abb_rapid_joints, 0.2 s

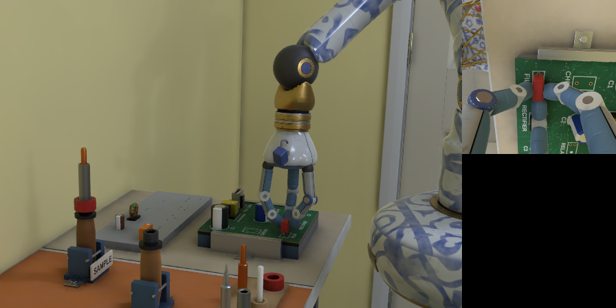R joints -88 -52 -110 134 -64 47 68, 338 -151 55, 3 12 -99, 72 -69 -6, 8, tips 0 -14 146, 10 7 147, -9 6 145. Torso joints 542. Base. Camera 419 1029 455, 1 -97 -24, -100 -2 2
MoveAbsJ [-88.4,-51.7,-110.4,133.9,-63.5,46.8,67.6], vmax, fine, tool0;
g_MoveTo 8.4;
Set_thumb [0.0,-14.3,146.5];
Set_index [9.5,6.6,146.7];
Set_middle [-9.1,5.5,145.4];
Set_torso [541.8];
Set_base [0.0,0.0,0.0];

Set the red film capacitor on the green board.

MoveAbsJ [-88.6,-52.4,-111.2,133.7,-64.0,46.4,67.3], vmax, fine, tool0;
g_MoveTo 0.0;
Set_thumb [-1.0,-5.3,142.5];
Set_index [-1.5,-3.4,139.2];
Set_middle [-1.9,3.0,141.5];
Set_base [0.1,0.0,0.0];
